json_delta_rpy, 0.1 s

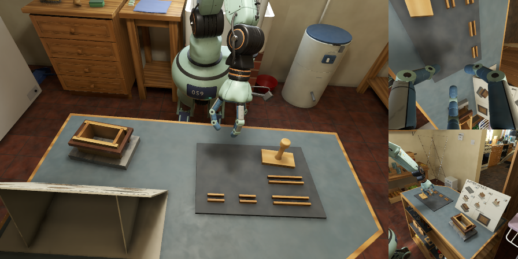R 455 104 147, 41 -4 -91, 68 -66 33, 53, tips 0 -37 146, 29 17 146, -29 17 146. Base. Camera 944 25 655, -68 -4 -73, -9 100 3

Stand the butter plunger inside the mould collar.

{"arm": {"position": {"x": -1.1, "y": 28.4, "z": 0.5}, "rotation": {"roll": 3.0, "pitch": 0.6, "yaw": -7.1}, "grip": 0.31, "thumb": {"thumb_x": 0.0, "thumb_y": -6.4, "thumb_z": 1.9}, "index": {"index_x": 7.1, "index_y": 4.0, "index_z": 2.1}, "middle": {"middle_x": -7.0, "middle_y": 4.2, "middle_z": 2.0}}}
